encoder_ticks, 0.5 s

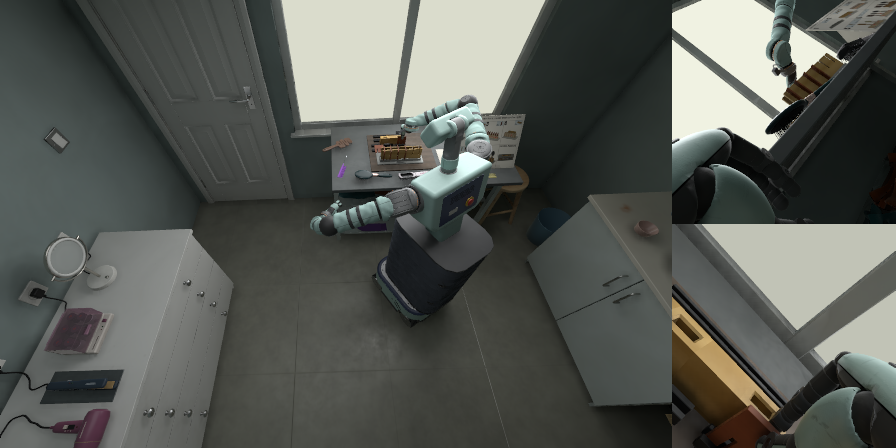R joints 105 63 -113 97 -147 70 -92, 623 -288 840, 7 -4 -100, 85 -52 8, 0, tips 13 30 105, 14 43 105, 5 37 54. L joints 43 71 -80 76 -137 -67 -134, 463 295 706, 35 -60 -71, -24 68 -69, 18, tips 13 -24 105, 18 -55 105, 3 -55 106. Torso joints 179. Base. Camera -398 812 1996, 49 -28 -82, -54 -84 -4
3243,2761,766,3147,379,2840,1005,0,13,30,105,14,43,105,5,37,54,2537,2859,1137,2915,490,1284,520,18,13,-24,105,18,-55,105,3,-55,106,179,0,0,2048

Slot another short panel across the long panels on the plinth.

3342,2809,775,3175,462,2895,900,0,14,40,102,15,37,103,5,38,53,2537,2858,1137,2915,490,1284,520,18,13,-24,105,18,-55,105,3,-55,106,179,0,0,2048
